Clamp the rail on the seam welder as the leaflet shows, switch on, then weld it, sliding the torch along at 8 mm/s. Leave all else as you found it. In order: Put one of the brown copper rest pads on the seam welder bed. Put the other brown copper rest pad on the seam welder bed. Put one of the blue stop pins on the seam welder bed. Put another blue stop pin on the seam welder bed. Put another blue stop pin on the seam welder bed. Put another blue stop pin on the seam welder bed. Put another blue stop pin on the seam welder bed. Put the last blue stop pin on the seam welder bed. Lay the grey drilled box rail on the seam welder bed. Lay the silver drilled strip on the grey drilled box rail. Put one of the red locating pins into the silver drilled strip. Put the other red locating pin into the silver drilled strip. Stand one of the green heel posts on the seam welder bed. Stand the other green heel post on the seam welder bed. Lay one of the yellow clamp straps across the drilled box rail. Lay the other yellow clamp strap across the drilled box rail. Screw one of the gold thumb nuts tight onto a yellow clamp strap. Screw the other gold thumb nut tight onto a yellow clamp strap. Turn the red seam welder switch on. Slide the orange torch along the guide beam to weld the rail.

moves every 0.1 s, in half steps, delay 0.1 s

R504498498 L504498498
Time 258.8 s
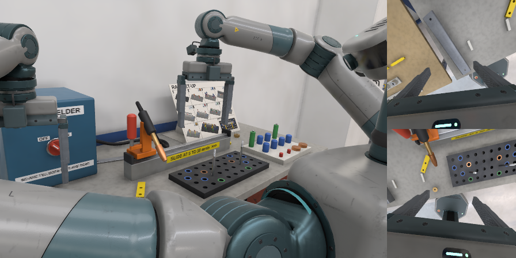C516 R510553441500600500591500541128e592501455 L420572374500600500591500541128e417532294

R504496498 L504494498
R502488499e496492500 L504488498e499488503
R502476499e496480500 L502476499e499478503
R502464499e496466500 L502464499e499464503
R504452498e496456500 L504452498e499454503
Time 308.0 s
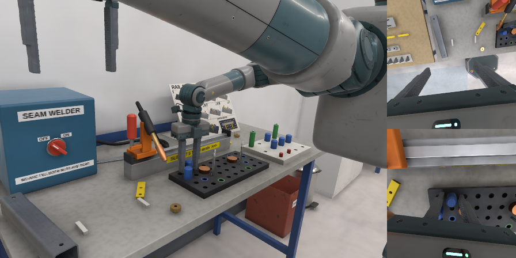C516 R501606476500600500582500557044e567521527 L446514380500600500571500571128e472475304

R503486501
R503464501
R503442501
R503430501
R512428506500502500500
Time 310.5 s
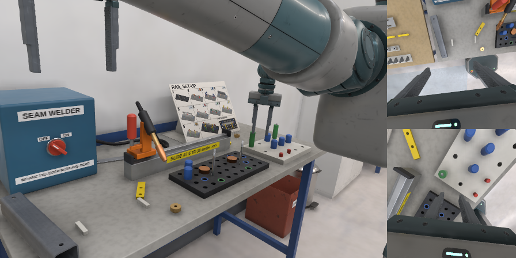C516 R578585534499600500593500464044e660506556 L446514380500600500571500571128e472475304

R604508575500536500500
R580524557499528498500
R550540536
R523542516502508499500
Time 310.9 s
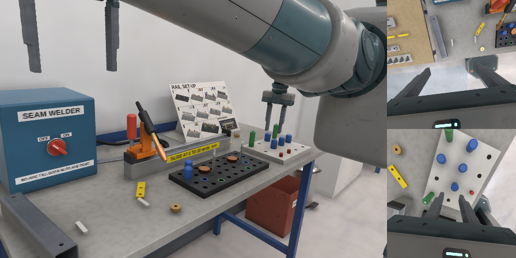C516 R595586547499600500583500445044e680505550 L446514380500600500571500571128e472475304

R509528505
hold
R502500499500500500500
hold
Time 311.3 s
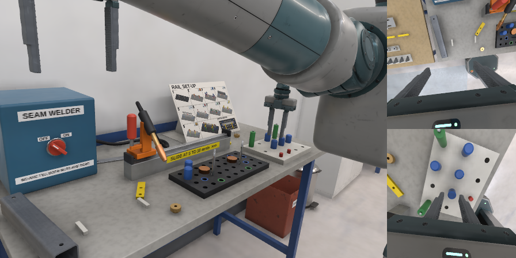C516 R598591549500600500581500442044e682507550 L446514380500600500571500571128e472475304

hold
R501518497
R500538496
R502552495e486512504
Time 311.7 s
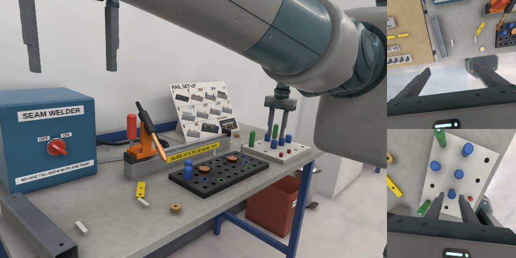C516 R598591549500600500581500442044e682507550 L446514380500600500571500571128e472475304

R503554496
R501552497
R503548496
R502532499
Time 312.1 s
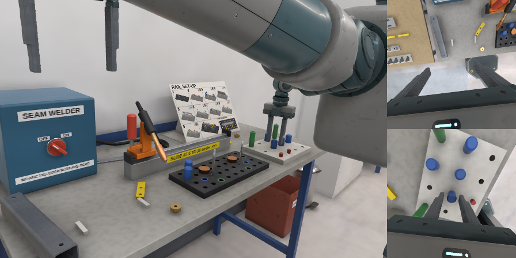C516 R598600549500600500582500442044e680510550 L446514380500600500571500571128e472475304

R502516499
hold
hold
hold
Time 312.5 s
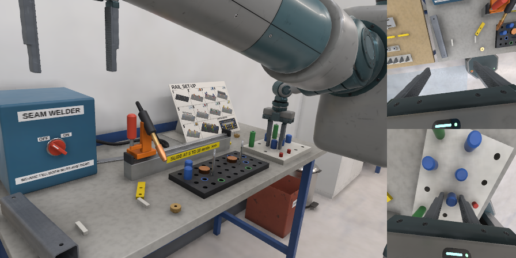C516 R598605548500600500582500442044e679511550 L446514380500600500571500571128e472475304

R502498499500500500460
R502498499500500500460
R502498499500500500460
R502498499500500500490
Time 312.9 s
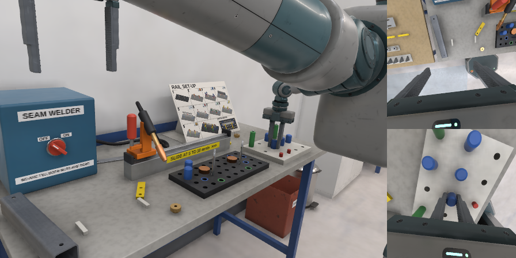C516 R598605548500600500582500442027e679511550 L446514380500600500571500571128e472475304

R502490499500500500490
R502476499500500500490
R500460500
R500448500
R497438488
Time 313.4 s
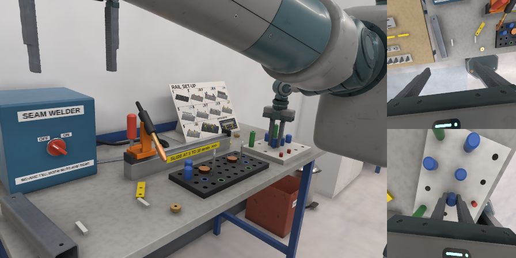C516 R598602549500600500581500442027e680510550 L446514380500600500571500571128e472475304

R488430470
R475428443
R461434412e451484519
R450442391e432486525
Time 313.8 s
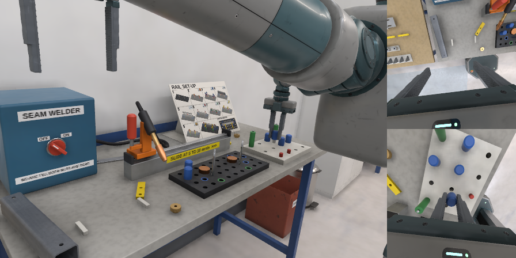C516 R596592545500600500581500442027e680508550 L446514380500600500571500571128e472475304

R445446380e412488529
R444448378e398490528
R444450376e385484528
R444450376
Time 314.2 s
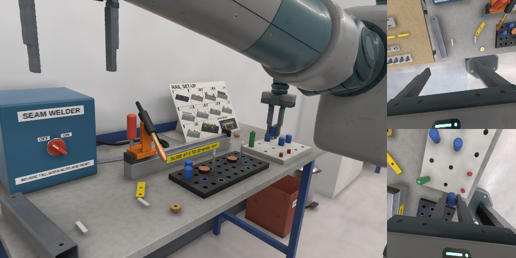C516 R586582524500600500581500442027e662505556 L446514380500600500571500571128e472475304

R445450375
R441452380
R436456384
R426462391
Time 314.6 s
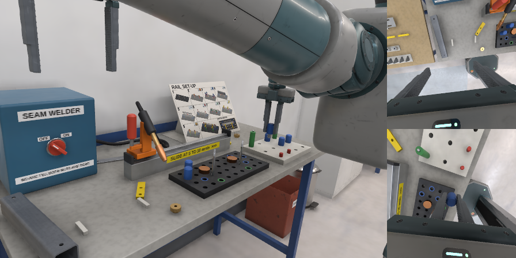C516 R578575506500600500581500442027e645502558 L446514380500600500571500571128e472475304

R416470398e331478480
R404476409
R394484417
R386490423
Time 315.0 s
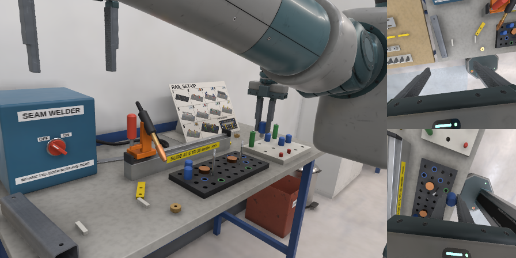C516 R564569489501600500582500442027e617499555 L446514380500600500571500571128e472475304

R380496429
R376496430e367498439
R375498433
R378498434
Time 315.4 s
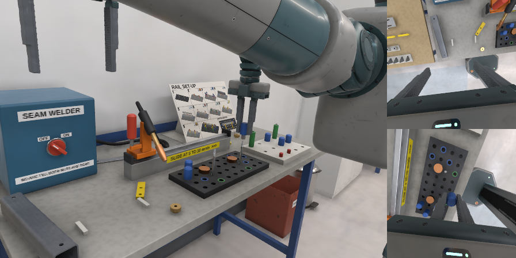C516 R542569476501600500581499442027e587498544 L446514380500600500571500571128e472475304

R381504437
R396516443
R414534454
R438554467
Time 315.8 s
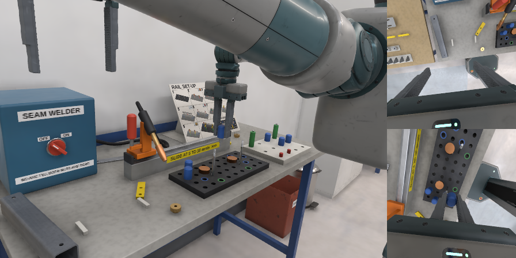C516 R523570465501600500581499442027e571500533 L446514380500600500571500571128e472475304

R459572479
R477588489
R489600496
R497600499
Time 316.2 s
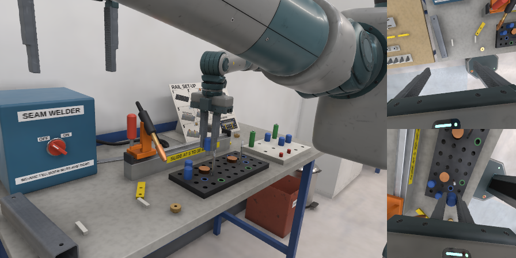C516 R515583461501600500581499442027e567510528 L446514380500600500571500571128e472475304

R503590501
R503564501
R504536500501500502500
hold
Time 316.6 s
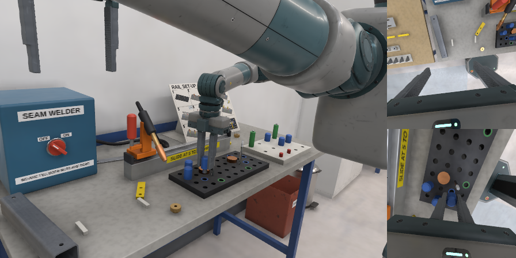C516 R515596461501600500582499442027e567517528 L446514380500600500571500571128e472475304

hold
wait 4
R503496501
hold
hold
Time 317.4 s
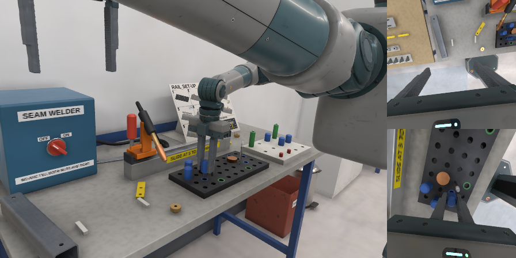C516 R515598461500600500581500442027e567518528 L446514380500600500571500571128e472475304

R504504503
R504512503
R505516502
R504516500
R503516501
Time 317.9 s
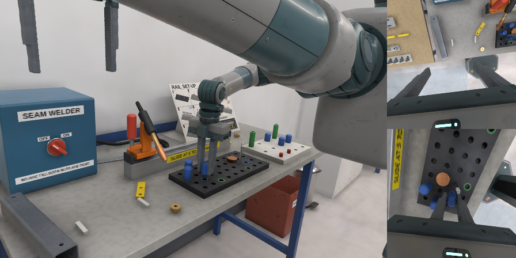C516 R515600462500600500582500442027e567519528 L446514380500600500571500571128e472475304

R503520501
R503522501
R503522501
R503514501
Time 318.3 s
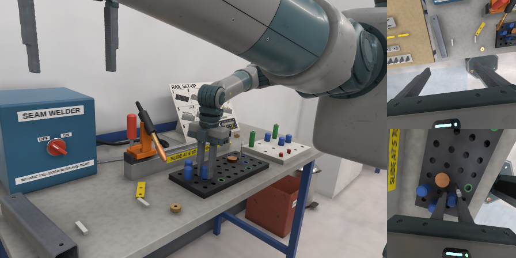C516 R515604462500600500581500442027e568522527 L446514380500600500571500571128e472475304

hold
hold
hold
R503500501500500500517
hold
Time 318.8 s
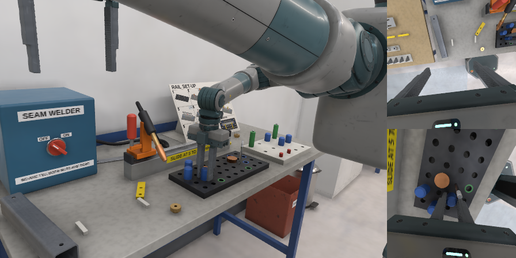C516 R515605462500600500581500442027e568523527 L446514380500600500571500571128e472475304

hold
R504500498
R504486498
R504466498e496474502
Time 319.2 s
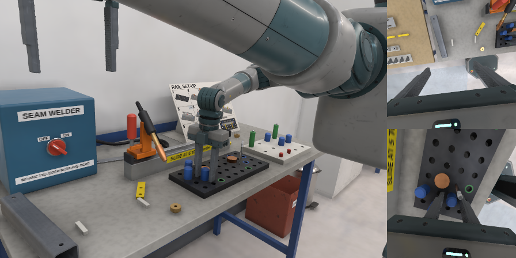C516 R515606462500600500581500442044e568523527 L446514380500600500571500571128e472475304

R502444499
R502432499
R503420501
R503404501
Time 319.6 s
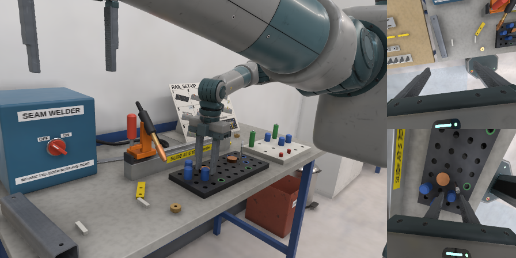C516 R515597462500600500581500442044e567518528 L446514380500600500571500571128e472475304

R514398511
R529406524
R552430549
R572458572
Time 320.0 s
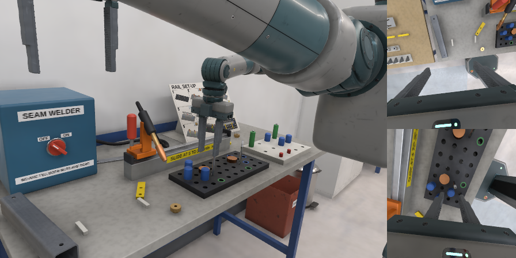C516 R518582464500600500581500442044e569508530 L446514380500600500571500571128e472475304

R588480589
R597494598
R601498601e622494571
R601500601e628492565
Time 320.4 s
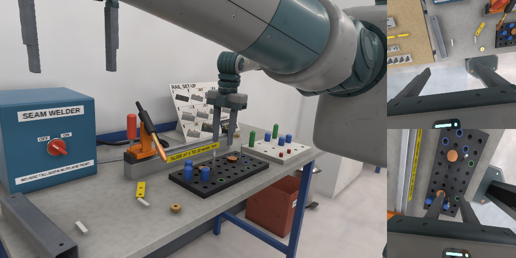C516 R531578478499600500581500442044e584505542 L446514380500600500571500571128e472475304

R603500600e634488558
R603500600e639492551
R603498600
R601500601
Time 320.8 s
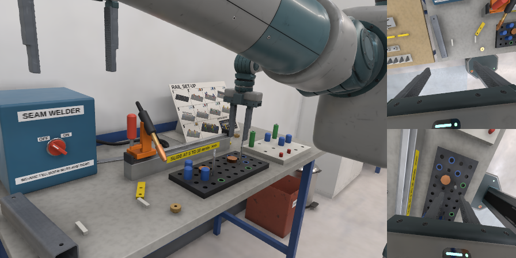C516 R549578497499600500582500442044e612503554 L446514380500600500571500571128e472475304

R601498601
R601500601
R601500601e652494508
R603500600e652492499
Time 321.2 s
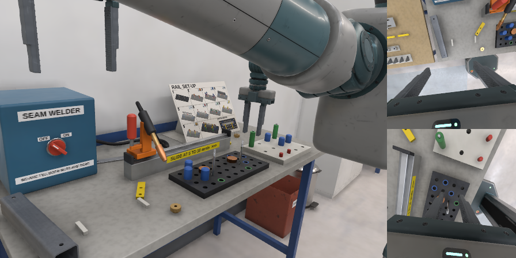C516 R566578514500600499582500442044e638503558 L446514380500600500571500571128e472476304

R601500601e650492491
R602500602e642496482
R602500602e634498474
R601500601e627500469
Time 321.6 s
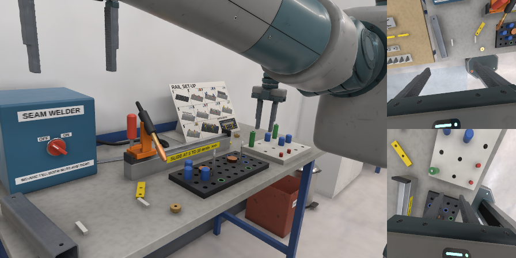C516 R580579529500600499582500442044e657502557 L446514380500600500571500571128e472475304

R601500601e621498465
R601500601
R600502599
R595508592
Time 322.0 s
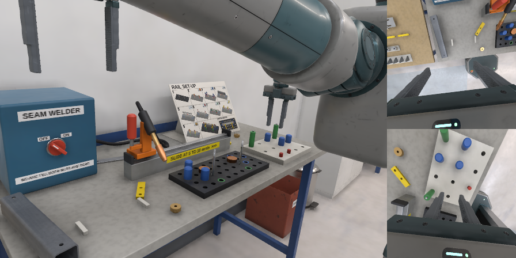C516 R598579548500600499582500442044e683502549 L446514380500600500571500571128e472475304

R582522580
R562540561
R541556540
R523562520
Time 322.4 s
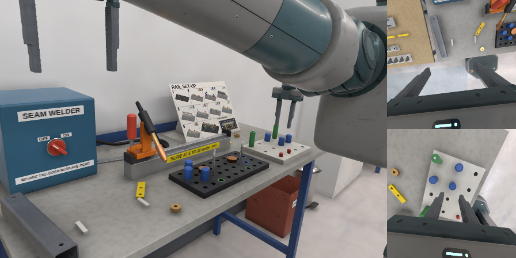C516 R609584559500600499582500442044e692504545 L446514380500600500571500571128e472475304

R511552508
R505532502
hold
hold
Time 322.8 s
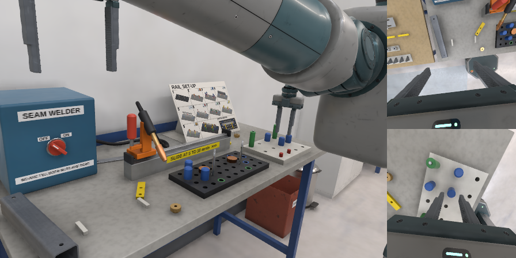C516 R611591560500600499582500442044e692505545 L446514380500600500571500571128e472475304

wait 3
R501498497
R498498496
hold
hold
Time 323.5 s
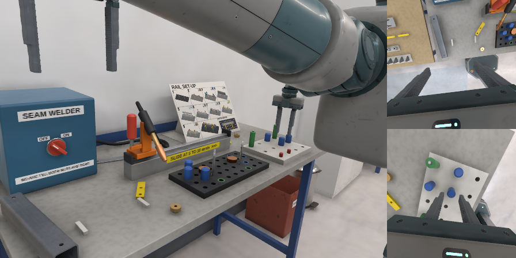C516 R610591560500600500581500442044e692505545 L446514380500600500571500571128e472475304

R502498499
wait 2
R504516503
R504536505
R504552505
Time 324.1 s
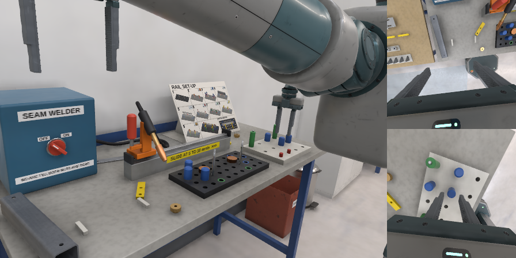C516 R610592560500600500581500442044e692505545 L446514380500600500571500571128e472475304

R504554503e486510507
R502552499e486510507
R501546497e487510506
R502532499e489508505
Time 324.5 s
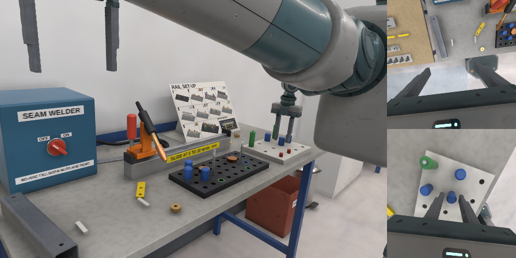C516 R611601561500600499582500442044e690507546 L446514380500600500571500571128e472475304

hold
R502504499
hold
hold
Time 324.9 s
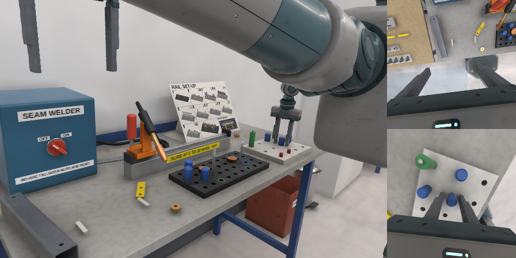C516 R611605561500600500581500442044e689508546 L446514380500600500571500571128e472475304

hold
R502498499500500500460
R502498499500500500460
R502498499500500500464
hold
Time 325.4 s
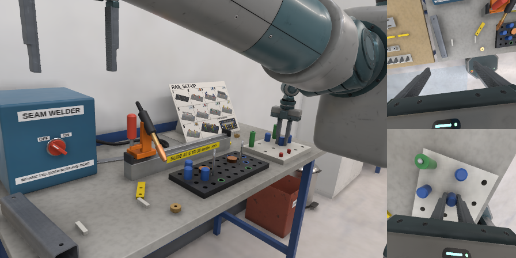C516 R611605561500600500581500442027e689508546 L446514380500600500571500571128e472475304

R502490499
R502476499
R500458500
R502444499
R499426498
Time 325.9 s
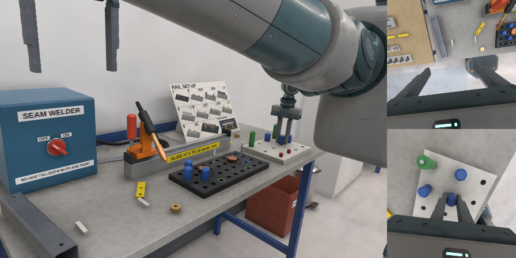C516 R611602561500600500582500442027e690508546 L446514381500600500571500571128e472475304

R498406496
R482402486
R459412473
R430438451e446484530
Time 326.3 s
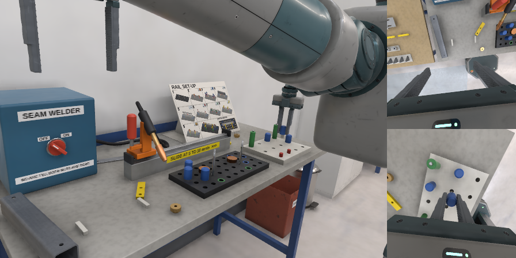C516 R610589561500600500581500442027e692504545 L446514380500600500571500571128e472475304

R403466435e411492542
R387484425e392496547
R381492421e374498547
R377494419e369500542
